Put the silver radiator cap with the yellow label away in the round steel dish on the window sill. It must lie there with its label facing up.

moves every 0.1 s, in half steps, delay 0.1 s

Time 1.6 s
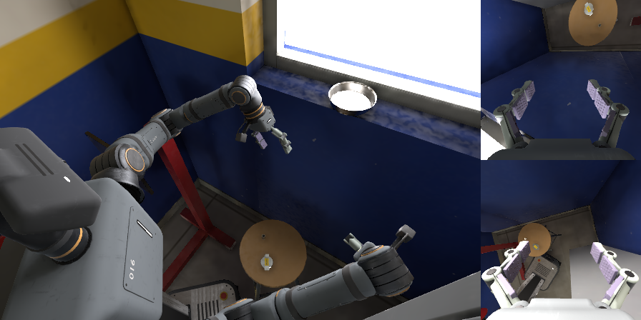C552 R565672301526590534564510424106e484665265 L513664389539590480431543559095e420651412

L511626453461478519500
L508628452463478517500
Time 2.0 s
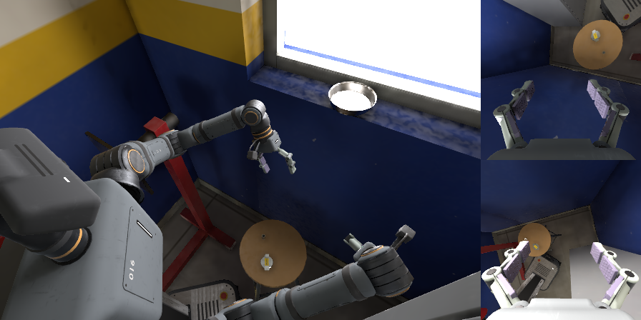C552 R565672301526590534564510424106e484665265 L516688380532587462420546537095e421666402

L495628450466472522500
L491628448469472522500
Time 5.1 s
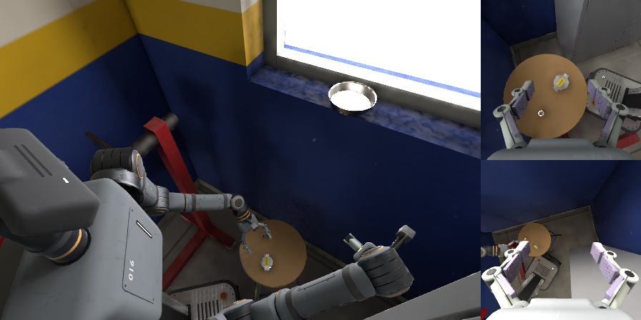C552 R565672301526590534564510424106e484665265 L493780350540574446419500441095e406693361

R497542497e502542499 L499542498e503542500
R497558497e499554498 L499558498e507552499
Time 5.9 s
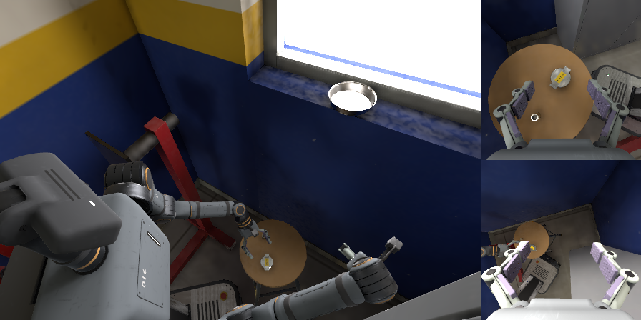C552 R565689301526590534564510424106e483681265 L493798350540574446419500441095e407708360

R499544498e506550501 L499544498e496554501
R499530498e507538499 L499530498e494544502
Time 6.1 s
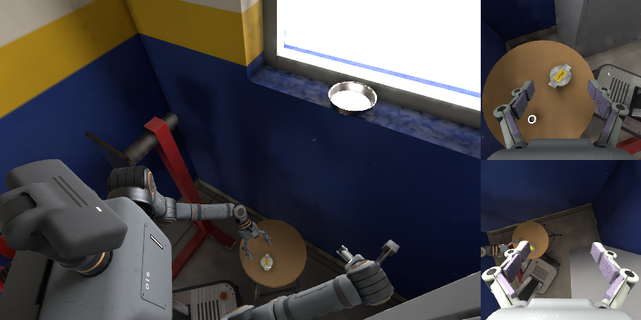C552 R565693301526590534564510424106e483685265 L493801350540574446419500441095e407712360

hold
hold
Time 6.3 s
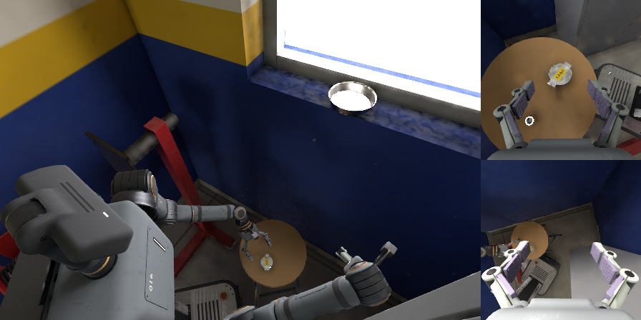C552 R565697301526590534564510424106e483689265 L493805350540574446419500441095e406717361

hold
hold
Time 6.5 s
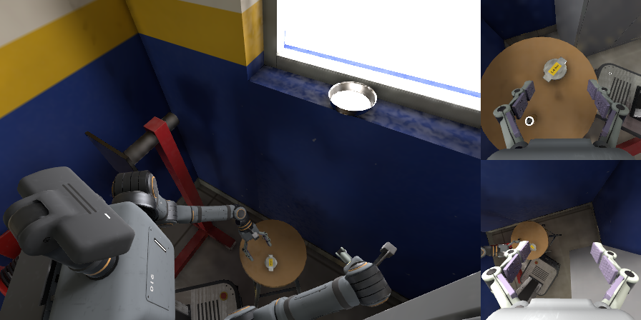C552 R565697301526590534564510424106e484690265 L493805350540574446419500441095e405718361

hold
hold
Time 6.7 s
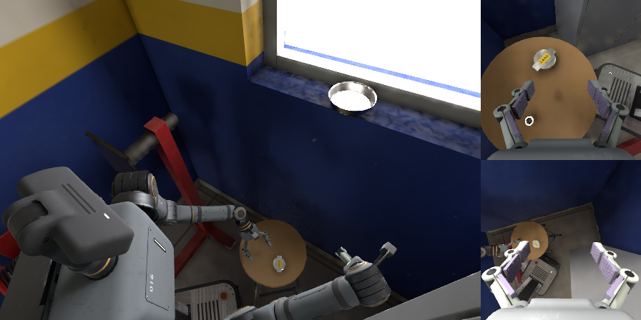C552 R565697301526590534564510424106e484690265 L493805350540574446419500441095e406718361

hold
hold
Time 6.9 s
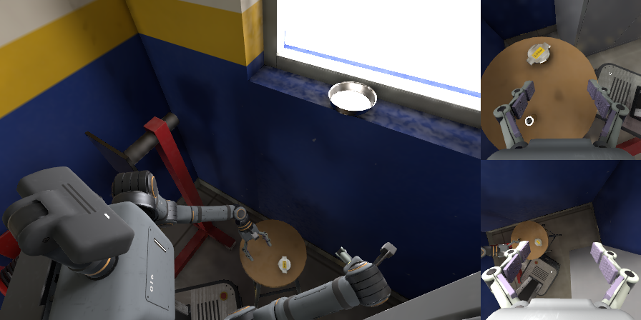C552 R565697301526590534564510424106e484690265 L493805350540574446419500441095e406718361

hold
L518496488501490502511
L540494476503478503500
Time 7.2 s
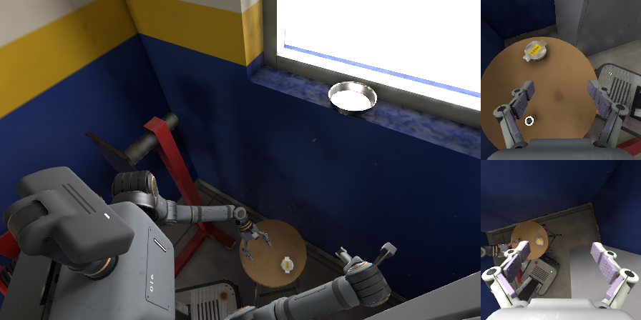C552 R565697301526590534564510424106e484690265 L493805350540574446419500441095e406718361

L559492465505464503500
L567492462505456503500
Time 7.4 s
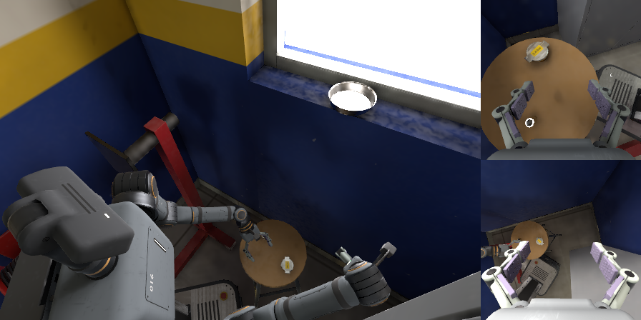C552 R565697301526590534564510424106e484690265 L496805349541575448422499437100e406718359

L564492464504452502500
L559494468503450500500
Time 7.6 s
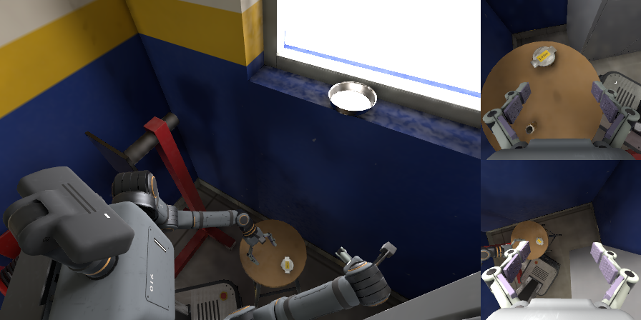C552 R565697301526590534564510424106e484690265 L501804346546576455430500428106e407719354

L551498474502450499500
L546502478502450499500
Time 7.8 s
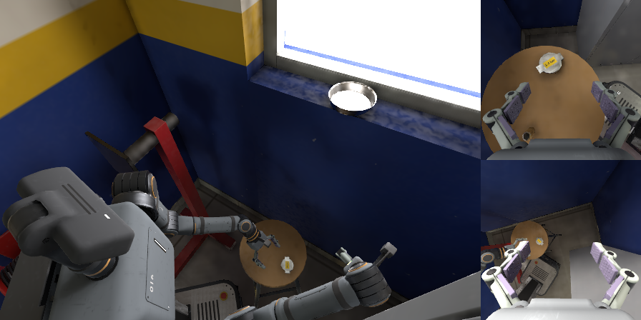C552 R565697301526590534564510424106e484690265 L507804343552577462441500419106e408720350

L539504481500452497500
L534506485499452496500
